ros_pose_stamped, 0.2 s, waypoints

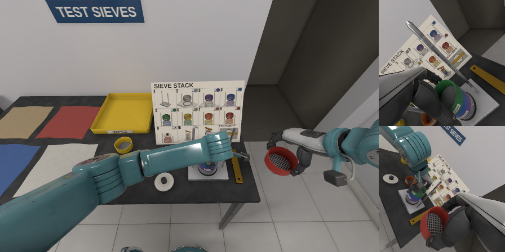R 354 -261 1051, -1 0 -100, 93 37 -1, 72, tips 15 5 124, 21 92 126, 5 92 125. L 458 -81 912, -1 1 -100, -100 -2 1, 96, tips 15 12 123, 21 -105 124, 4 -106 125. Base. Head 0 48. Camera 120 0 1448, 67 0 -74, 0 -100 0
right_pose: {position: {x: 0.3541, y: -0.2611, z: 1.0508}, orientation: {x: -0.561, y: -0.828, z: 0.003, w: 0.005}}
right_gripper: {position: 0.0724}
right_thumb: {thumb_x: 0.0154, thumb_y: 0.0047, thumb_z: 0.1244}
right_index: {index_x: 0.0207, index_y: 0.0922, index_z: 0.1258}
right_middle: {middle_x: 0.0045, middle_y: 0.0921, middle_z: 0.1254}
left_pose: {position: {x: 0.4581, y: -0.0812, z: 0.9125}, orientation: {x: -0.712, y: 0.702, z: 0.009, w: 0.001}}
left_gripper: {position: 0.0960}
left_thumb: {thumb_x: 0.0148, thumb_y: 0.0125, thumb_z: 0.1229}
left_index: {index_x: 0.0211, index_y: -0.1053, index_z: 0.1244}
left_middle: {middle_x: 0.0042, middle_y: -0.1061, middle_z: 0.1255}
base: {forward: 0.0000, left: 0.0000, turn_left: 0.000}
head: {pan: 0.001, tilt: 0.839}

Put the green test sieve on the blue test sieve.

right_pose: {position: {x: 0.3543, y: -0.2611, z: 1.0515}, orientation: {x: -0.561, y: -0.828, z: 0.003, w: 0.005}}
right_gripper: {position: 0.0584}
right_thumb: {thumb_x: 0.0165, thumb_y: 0.0288, thumb_z: 0.1224}
right_index: {index_x: 0.0199, index_y: 0.0782, index_z: 0.1268}
right_middle: {middle_x: 0.0046, middle_y: 0.0834, middle_z: 0.1253}
left_pose: {position: {x: 0.4549, y: -0.0797, z: 0.9454}, orientation: {x: -0.712, y: 0.702, z: 0.000, w: -0.001}}
left_gripper: {position: 0.0955}
left_thumb: {thumb_x: 0.0149, thumb_y: 0.0127, thumb_z: 0.1234}
left_index: {index_x: 0.0210, index_y: -0.1056, index_z: 0.1243}
left_middle: {middle_x: 0.0043, middle_y: -0.1063, middle_z: 0.1254}
base: {forward: -0.0001, left: -0.0005, turn_left: 0.000}
